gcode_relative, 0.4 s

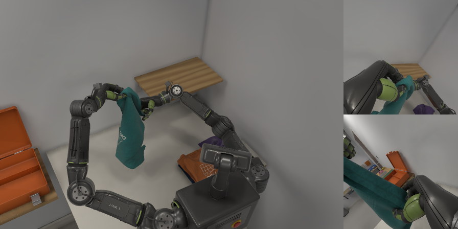R 550 95 368, -58 74 -35, 79 61 0, 22, tips 15 21 124, 15 73 125, 6 43 74, -10 40 66, -22 39 59. L 510 176 562, -8 -88 -47, -99 13 -8, 0, tips 17 -44 122, 21 -59 125, 4 -58 125, -12 -53 122, -27 -55 109. Base. Camera -451 496 1429, 62 -36 -70, -46 -89 5

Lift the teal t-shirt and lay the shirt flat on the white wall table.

T1 G91 G1 X-1.0 Y-4.9 Z1.6 A0.0 B0.0 C0.0 S0.0
T1 M100 (thumb) 1.4 18.0 -4.5
T1 M100 (index) 2.4 -16.6 -4.4
T1 M100 (middle) 0.2 0.0 -4.5
T1 M100 (ring) 0.1 -0.1 -4.0
T1 M100 (little) 0.5 0.0 -2.3
T2 G91 G1 X0.0 Y0.0 Z0.0 A0.0 B0.0 C0.0 S0.3
